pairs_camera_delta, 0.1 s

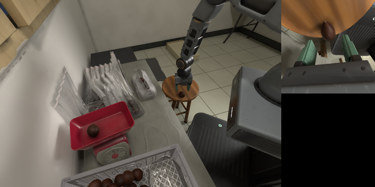R 271 -36 814, 15 74 66, 98 -3 -19, 60. Camera 1089, -6 -67 -74

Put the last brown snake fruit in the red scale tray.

position x=+1 y=+4 z=+4 grip=-3
